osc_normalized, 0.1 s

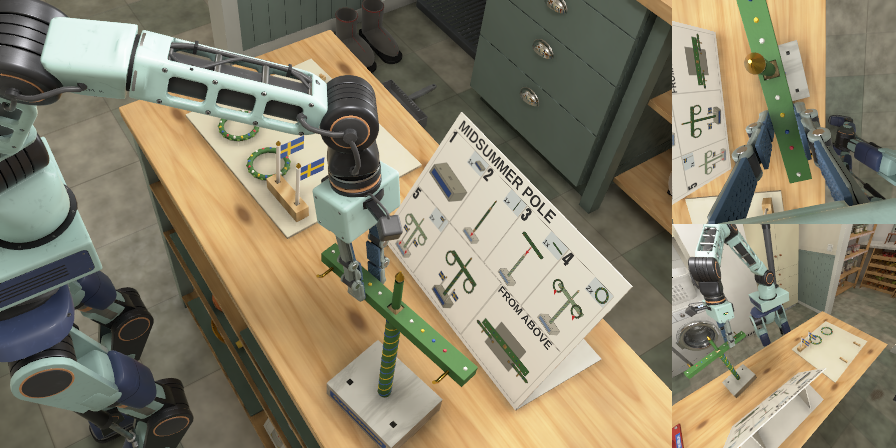R 410 -426 310, 3 -16 -99, -97 -24 1, 27. Base. Camera 86 -904 1168, 31 53 -79, 87 -49 1

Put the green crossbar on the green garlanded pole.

[0.001, 0.001, -0.015, 0.004, 0.002, -0.016, 0.27, 0.000, 0.000, 0.000]
